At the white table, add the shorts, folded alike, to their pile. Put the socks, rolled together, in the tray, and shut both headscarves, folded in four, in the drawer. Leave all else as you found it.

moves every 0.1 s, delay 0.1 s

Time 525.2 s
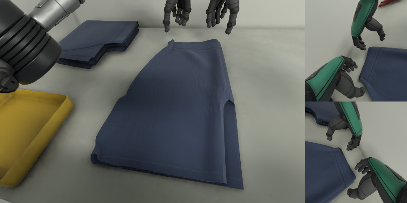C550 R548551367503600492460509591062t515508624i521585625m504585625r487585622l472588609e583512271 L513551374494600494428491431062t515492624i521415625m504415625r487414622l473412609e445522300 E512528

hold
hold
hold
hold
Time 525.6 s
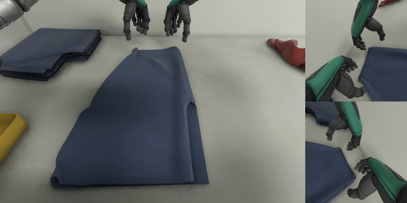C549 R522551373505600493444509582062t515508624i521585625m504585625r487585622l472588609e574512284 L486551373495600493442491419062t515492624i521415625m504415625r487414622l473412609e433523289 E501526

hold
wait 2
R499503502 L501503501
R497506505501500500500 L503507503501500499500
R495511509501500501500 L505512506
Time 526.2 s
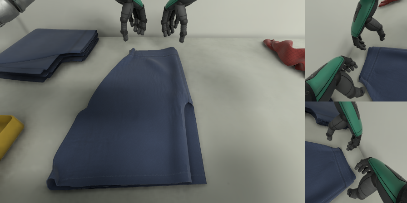C548 R520551373505600493443509582062t515508624i521585625m504585625r487585622l472588609e573513285 L485551373495600493442491419062t515492624i521415625m504415625r487414622l473412609e432523288 E500526

R494513511502500501500 L505514508502500499500
R494516511502500501500 L505516508502500499500
R495516510502500501500 L504517506
R497517507 L503518504501500499500
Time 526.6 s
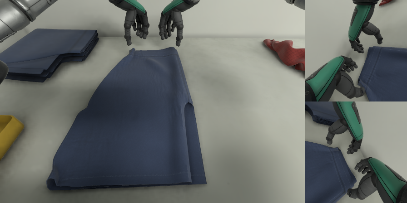C548 R518557377504600495443507582062t515508624i521585625m504585625r487585622l472588609e569516287 L487557376496600495442494419062t515492624i521415625m504415625r487414622l473412609e434526289 E500526

R499519503 L502519501
R500521500 L500520500
R500521499 L500519499
R500517499 L499516500
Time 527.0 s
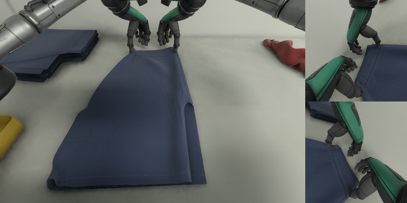C548 R517564379503600495443506582062t515508624i521585625m504585625r487585622l472588609e568520288 L488565377497600496442495419062t515492624i521415625m504415625r487414622l473412609e434530289 E500526

R500512499 L500511500
R501506500
L500502500
hold
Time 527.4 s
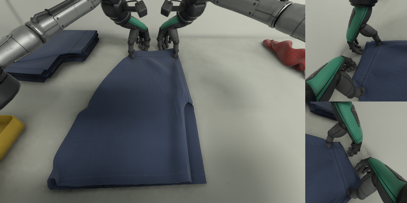C548 R517569379503600496443505582062t515508624i521585625m504585625r487585622l472588609e569522288 L487570377497600496442495419062t515492624i521415625m504415625r487414622l473412609e433533289 E500526

hold
hold
Rt500505500i500495500m500495500r500495500l500495500 Lt500494500i500506500m500505500r500505500l500505500
hold
Rt500505500r500495500 Lm500505500r500505500l500505500
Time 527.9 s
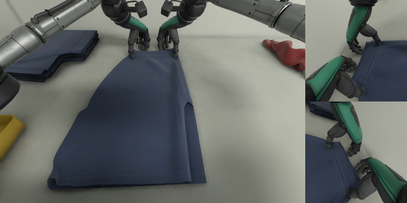C548 R517568379502600496443505582060t515509624i521585625m504583625r487583622l472584610e569522288 L487570377497600496442495419057t515490624i521417625m504417625r487416622l473415609e433533289 E500526

Rt500505500i500495500m500496500r500495500l500496500 Lt500495500i500505500m500505500r500505500l500505500
Rt500505500i500495500m500496500r500495500l500496500 Li500505500m500505500r500505500l500505500
Rt500505500i500495500m500496500r500495500l500496500 Lt500496500i500505500m500505500r500505500l500505500
Rt500505500i500495500m500496500r500495500l500496500 Lt500496500i500505500m500505500r500505500l500505500
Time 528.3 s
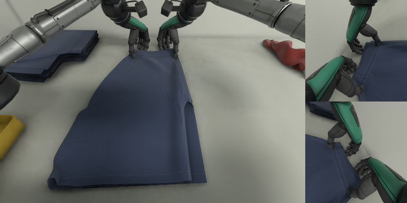C548 R517568379503600496443505582055t515510624i521583625m504577625r487577622l472579609e569522288 L487570377497600496442495419047t515486624i521423625m504424625r487423622l473422609e433533289 E500526

Rt500505500i500495500m500496500r500495500l500496500 Lt500496500i500505500m500505500r500506500l500505500
Rt500506500i500495500m500496500r500495500l500496500 Lt500495500i500505500m500505500r500506500l500505500
Ri500495500m500496500r500495500l500496500 Lt500495500i500505500m500505500r500506500l500505500
Rt500506500i500495500m500496500r500495500l500495500 Lt500495500i500505500m500505500r500506500l500505500
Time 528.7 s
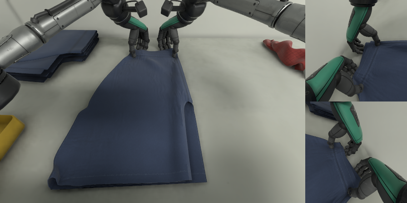C548 R517568379503600496443505582050t515511624i521580625m504572625r487571622l472574609e569522288 L487570377497600496442495419039t515482624i521427625m504430625r487430622l473428609e433533289 E500526

Rt500506500i500495500m500496500r500495500l500495500 Lt500495500i500505500m500505500r500506500l500505500
Rt500506500i500495500m500496500r500495500l500495500 Lt500494500i500506500m500505500r500506500l500505500
Rt500507500i500495500m500496500r500495500l500495500 Lt500494500i500506500m500505500r500506500l500505500
Ri500495500m500496500r500495500l501494500 Lt500493500i500506500m500505500r500506500l500505500
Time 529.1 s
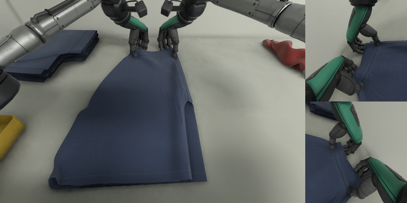C548 R517568379503600496443505582044t515513625i521577625m504568625r487564622l472568609e569522288 L487570377497600496442495419029t515479625i521433626m504436625r487437622l473434609e433533289 E500526

Rt500507500i500495500m500496500r500495500l501494500 Lt500493500i500507500m500505500r500506500l500505500
Rt500503500i500495500m500496500r500495500l500494500 Lt500492500i500507500m500505500r500506500l500505500
Ri500495500m500496500r500495500l500494500 Lt500492499i500508499m500505500r500506500l500505500
Ri500495500m500495500r500494500l500494500 Lt500491499i500508499m500506500r500506499l500505500
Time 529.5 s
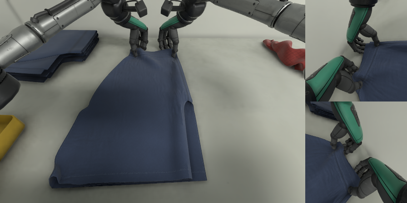C548 R517568379503600496443505582038t515514625i521572625m504563625r487558622l472561609e569522288 L487569377497600496442495419019t515474625i521439626m504441626r487444622l473440609e433532289 E500526

Ri500495500m500495500r500494500l500494500 Lt500491499i500508499m500506499r500506499l500505500
Ri500495500m500495500r500494500l500494500 Lt500496499i500507499m500506499r500506500l500505500
Ri500495500m500495500r500494500l500494500 Li500507499m500506499r500504500l500505500
Ri500494500m500495500r500494499l500495500 Li499507499m500506500l500505500
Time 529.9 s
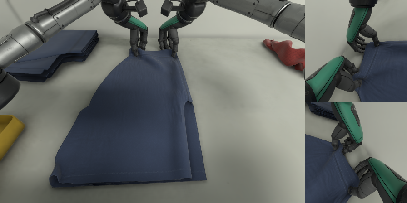C548 R517568379503600496443505582033t515514625i521568626m504557625r487552622l472553610e569522288 L487569377497600496442495419010t515471625i522445626m504446626r487451622l473447609e433532289 E500526

Ri500494500m500495500 Li499507498m500506499
Ri500494500m500495500 Lt500490498i499505498m500502498
Ri500493500m500494500 Lt501477493i499511495m501505496
Ri500493500m500494500 Lt503466487i498516493m501507496
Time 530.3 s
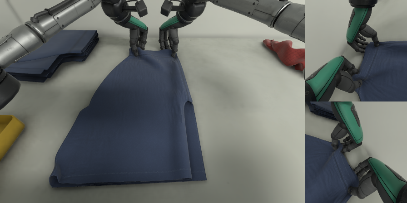C548 R517568379503600496443505582028t515514625i521562626m504552626r487547621l472549610e569522288 L488569377497600496442495419005t516470625i521449626m504450625r487452622l473451609e433532289 E500526

Ri500492499 Lt503466485i498518492m501508496
Ri500491499m500497499
Ri500492499 Lt502468485m501510495
Ri500492499 Li496520491
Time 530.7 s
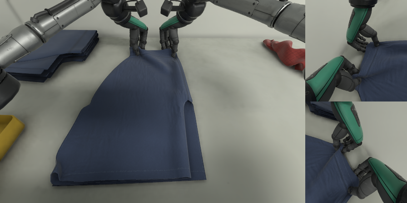C548 R517568379503600496443505582023t515514625i522555626m504547626r487547621l472549610e569522288 L488569377497600496442495419000t516464624i522448626m505450625r487453622l473451609e433532289 E500526

Ri499492498
Rt501522497i499491497m501496498
Rt502535492i498486494m501493496 Lt502469486
Rt503543487i498482491m501491495
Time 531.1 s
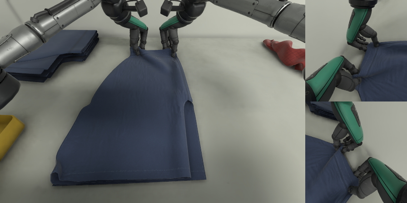C548 R517568379503600495443505582013t516519624i521550625m504546625r487547621l472549610e569522288 L488569377497600496442495419000t517464624i523448626m507450626r487453622l473451609e433532289 E500526

Rt502535488i498484492 Li496521490
Lt502469485m498511494
Rt502530488i498484492
Rt502530488i498483492
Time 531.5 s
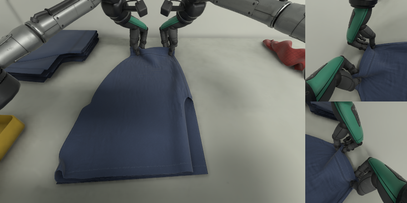C548 R517568379503600495443505582001t517531623i521547624m505546625r487547621l472549610e569522288 L488569377497600496442495419000t516464624i522448626m504450626r487453622l473451609e433532289 E500526

Lt503468485i497522490
Rt502531487 Lm502511495
hold
hold
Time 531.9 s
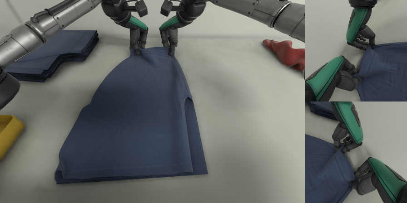C548 R517568379503600496443505582000t517531624i521546624m505546625r487547621l472549610e569522288 L488569377497600496442495419000t516463624i521447626m502451626r487453622l473451609e433532289 E500526

hold
Li497523489
Lm503510494
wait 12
R501501499 L499498500
R502495498 L498492498
R503487496e508489497 L497484496
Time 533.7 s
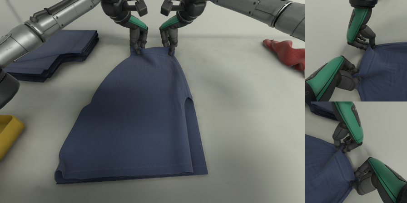C548 R517568379503600495443506582000t517531624i521547624m505545625r487547621l472549610e569522288 L488568377497600496442495419000t517462624i523447627m502452625r487453622l473451609e433532289 E500526

R503478493 L496478494
R504474491 L496474492e493487498
R505474490 L496475491e492487497
R505476489 L496477489
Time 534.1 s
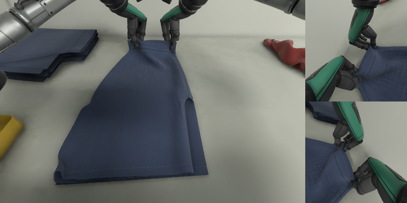C548 R518560376503600496443505582000t517532623i521548625m505545625r487547621l472549610e572518286 L487560374497600496442495419000t517461623i523446627m502452625r487453622l473451609e431529288 E500526

R505478487 L496479487
R505477487i497482491 L496478487
R506476486 L496478487
R506476486 L495478487
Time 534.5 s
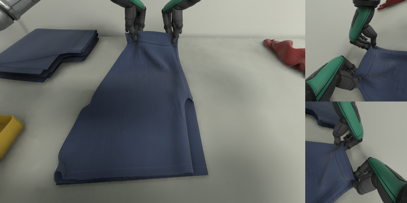C548 R518551371503600496443505582000t517533623i522548625m505545625r487547621l472549610e577513284 L487551370498600496442495419000t517461623i523445627m502452625r487453622l473451609e427525287 E500526

R506478487 L495479487
R505481489 L496483489
R505485492 L496487492
R504491496 L496493496
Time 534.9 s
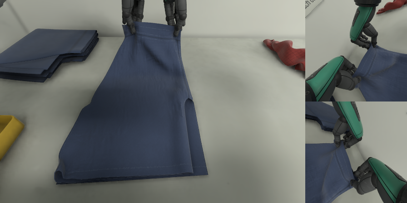C548 R519544366503600496443505582000t518533623i522549625m505545625r487547621l472549610e581509282 L486543365498600496442496419000t517460623i523445627m502452625r487453622l473451609e424523286 E500526

hold
L496501500
hold
hold
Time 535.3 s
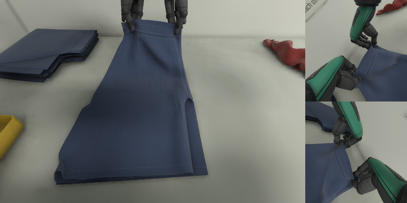C548 R519542365503600496443505582000t518533623i522549625m505545625r487547621l472549610e581508281 L486542364498600496442495419000t517460623i523445627m502452625r487453622l473451609e424522286 E500526

hold
hold
hold
hold
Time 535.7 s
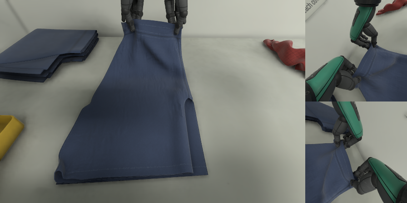C548 R519542365503600496443505582000t518533623i522549625m505545625r487547621l472549610e581508282 L486542364498600496442495419000t517460623i523445627m502452625r487453622l473451609e424522286 E500526

hold
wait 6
R503494495 L497497495
R503489489 L499492489
R502483482e512488491 L500485482e491492496
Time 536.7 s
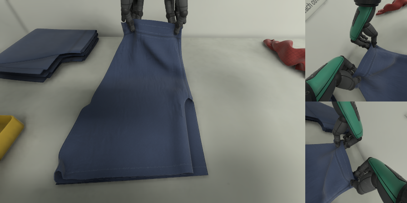C548 R519542364503600495443506582000t518533623i522549625m505545625r487547621l472549610e582508281 L486541363498600496442495419000t517460623i523445627m502452625r487453622l473451609e424522286 E500526

R501480477 L502482476e489491495
R501480472 L501482471e485492493
R502484470 L501486468
R502486469 L500487468
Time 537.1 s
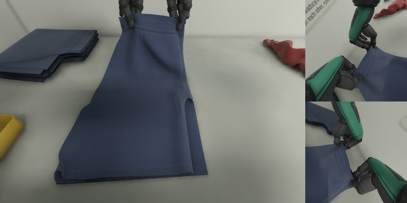C548 R519535355503600496443505582000t518533623i522549625m505545625r487547621l472549610e587504278 L487534354497600496442495419000t517461623i523446627m502452625r487453622l473451609e419519284 E500526

R502486469 L500488468
R502487474 L500489473
R502491480 L500492480
R502495489 L500496489
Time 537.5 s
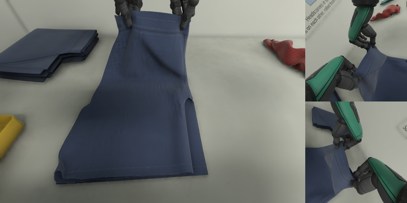C548 R519530344503600496443505582000t518533623i522549625m505545625r487547621l472549610e593502273 L488530342497600496442496419000t517461623i523446627m502452625r487453622l473451609e414518281 E500526

hold
hold
hold
hold
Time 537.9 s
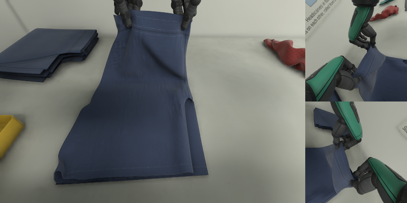C548 R519530342503600496443505582000t518533623i522549625m505545625r487547621l472549610e595501272 L488529340497600496442495419000t517461623i523446627m502452625r487453622l473451609e413518281 E500526

B499500500
B491500500
B476500500
L499498497 B459500500
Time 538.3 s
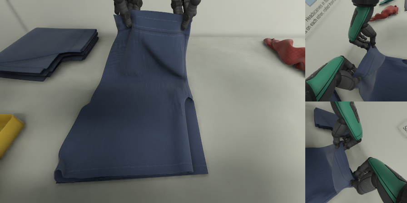C549 R519530342503600495443506582000t518533623i522549625m505545625r487547621l472549610e595501272 L488530340497600495442495419000t517461623i523446627m502452625r487453622l473451609e413517281 E500526

B447500500
B443500500
B445500500
B454500500
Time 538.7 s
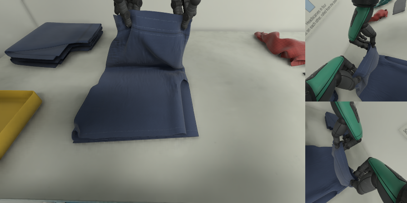C548 R519529342503600496443505582000t518533623i522549625m505545625r487547621l472549610e595502275 L488529340497600496442495419000t517461623i523446627m502452625r487453622l473451609e413518284 E500526

B468500500
B486500500
hold
hold
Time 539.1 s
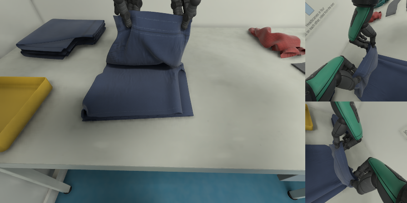C548 R519529342503600496443505582000t518533623i522549625m505545625r487547621l472549610e595502273 L488529340497600496442495419000t517461623i523446627m502452625r487453622l473451609e413518282 E500526

hold
hold
hold
hold
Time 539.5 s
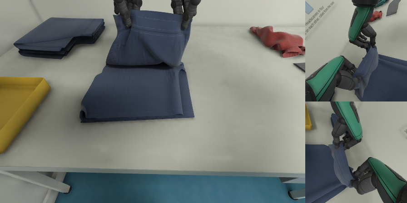C548 R519530342503600496443505582000t518533623i522549625m505545625r487547621l472549610e595501272 L488529340497600496442495419000t517461623i523446627m502452625r487453622l473451609e413518281 E500526

hold
hold
hold
hold
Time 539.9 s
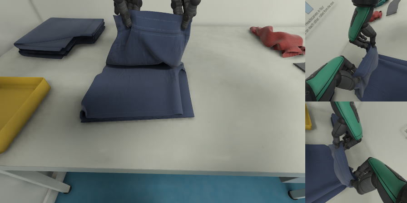C549 R519530342503600496443505582000t518533623i522549625m505545625r487547621l472549610e595501272 L488529340497600496442495419000t517461623i523446627m502452625r487453622l473451609e413518281 E500526

R500499499
R500500500 L500500500
hold
hold
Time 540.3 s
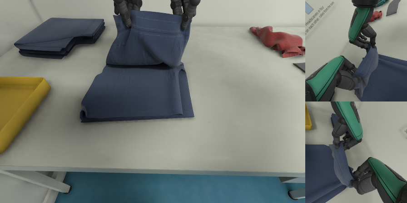C548 R519530342503600496443505582000t518533623i522549625m505545625r487547621l472549610e594501272 L488529340497600496442495419000t517461623i523446627m502452625r487453622l473451609e413518281 E500526

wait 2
R501502494501500500500 L500503494501500500500
R502505488502500500500 L500506488502500499500
R502509481503500501500 L501511480503500499500
R502512476504500501500 L500513476504500499500
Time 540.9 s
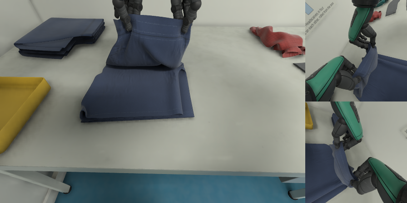C548 R519532339503600498443504582000t518533623i522549625m505545625r487547621l472549610e596502271 L488531338498600498442497419000t517461623i523446627m502452625r487453622l473451609e411519280 E500526

R503515472505500502500 L500515473505500499500
R503515472505500502500 L501515473505500499500
R503515472504500501500e519505484 L501516472505500499500
R503515473504500501500e517504484 L501516473504500499500
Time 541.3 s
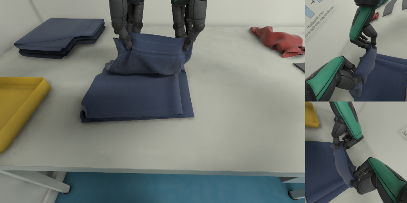C548 R520538329501600504443497582000t518533623i522549625m505545625r487547621l472549610e605505265 L489537327499600504442503419000t517460623i523446627m502452625r487453622l473451609e404523276 E500526

R502516474505500501500 L500518474504500499500
R502518476505500501500 L500519476504500500500e485505488
R502521478504500500500 L500522477504500500500
R502522479504500500500 L500523479504500500500
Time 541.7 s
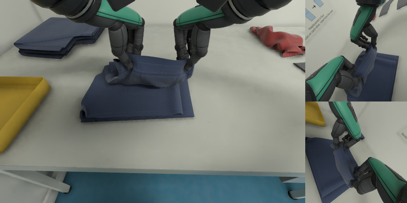C548 R520545319500599511443491582000t518533623i522549625m505545625r487547621l472549610e611507259 L489544318500599511442509419000t517460623i523446627m502452625r487453622l473451609e398526272 E500526

R502524480504500500500 L500524479504500500500
R502524481504500500500 L500524480504500500500
R502525482504500500500 L500525482504500500500
R501524484504500500500 L500526485504500500500
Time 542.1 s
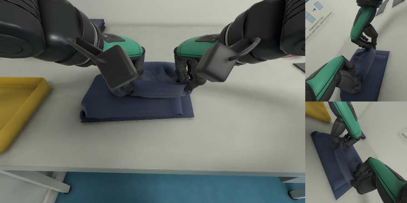C548 R521554312500599517443486581000t518533623i522549625m505545625r487547621l472549610e615511256 L489554310500599517442514419000t517460623i523446627m502452625r487453622l473451609e394530268 E500526

R501521488503500500500 L499522488503500500500
R501516492502500500500 L499517491502501501500
R501509495e501501499 L499509496
L499504499501500500500
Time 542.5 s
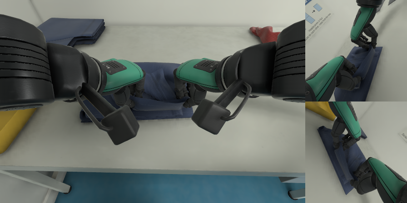C548 R521562308500598521443483581000t518534623i522549625m505545625r487547621l472549610e617515255 L489562306500598521442517420000t517460623i523446627m502452625r487453622l473451609e392534265 E500526

hold
hold
hold
Rt501526489i497484492m500495496r500502501l500501500 L500500500t502475488i496522491m503507496r500498500l499499500
Rt499513496i499497498m499506500r500508501l499507500 Lt500489495i498508496m502498498r500492500l499494500
